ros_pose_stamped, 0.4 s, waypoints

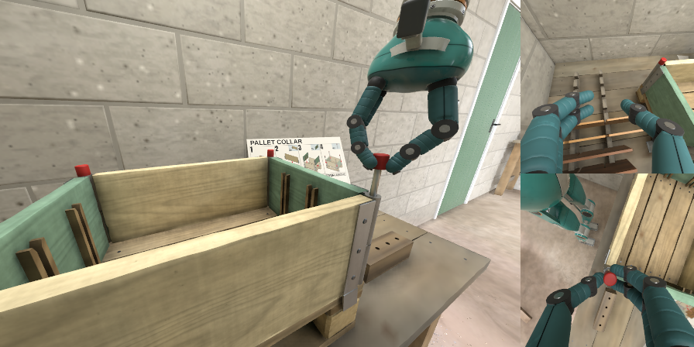R 289 -291 1034, -3 28 -96, 96 28 5, 6, tips 0 -11 145, 12 12 147, -12 12 146. L 477 287 1082, 71 -19 -68, -27 -96 -1, 38, tips 0 28 145, 12 -27 146, -12 -27 146. Base. Head -31 17. Camera 188 -49 1082, 81 -50 -30, -52 -85 0
right_pose: {position: {x: 0.2891, y: -0.2912, z: 1.0339}, orientation: {x: -0.590, y: -0.794, z: -0.105, w: 0.100}}
right_gripper: {position: 0.0064}
right_thumb: {thumb_x: 0.0000, thumb_y: -0.0114, thumb_z: 0.1453}
right_index: {index_x: 0.0115, index_y: 0.0122, index_z: 0.1472}
right_middle: {middle_x: -0.0115, middle_y: 0.0120, middle_z: 0.1461}
left_pose: {position: {x: 0.4768, y: 0.2872, z: 1.0816}, orientation: {x: 0.907, y: -0.125, z: 0.399, w: 0.052}}
left_gripper: {position: 0.0376}
left_thumb: {thumb_x: 0.0000, thumb_y: 0.0279, thumb_z: 0.1454}
left_index: {index_x: 0.0115, index_y: -0.0268, index_z: 0.1464}
left_middle: {middle_x: -0.0115, middle_y: -0.0268, middle_z: 0.1465}
base: {forward: 0.0000, left: 0.0000, turn_left: 0.000}
head: {pan: -0.550, tilt: 0.302}

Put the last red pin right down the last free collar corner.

right_pose: {position: {x: 0.2893, y: -0.2911, z: 1.0024}, orientation: {x: -0.590, y: -0.794, z: -0.106, w: 0.098}}
right_gripper: {position: 0.0000}
right_thumb: {thumb_x: 0.0000, thumb_y: 0.0041, thumb_z: 0.1376}
right_index: {index_x: 0.0115, index_y: -0.0037, index_z: 0.1403}
right_middle: {middle_x: -0.0115, middle_y: 0.0002, middle_z: 0.1413}
left_pose: {position: {x: 0.4767, y: 0.2870, z: 1.0813}, orientation: {x: 0.907, y: -0.125, z: 0.399, w: 0.052}}
left_gripper: {position: 0.0372}
left_thumb: {thumb_x: 0.0000, thumb_y: 0.0275, thumb_z: 0.1455}
left_index: {index_x: 0.0115, index_y: -0.0269, index_z: 0.1463}
left_middle: {middle_x: -0.0115, middle_y: -0.0269, middle_z: 0.1464}
base: {forward: 0.0000, left: 0.0001, turn_left: 0.000}
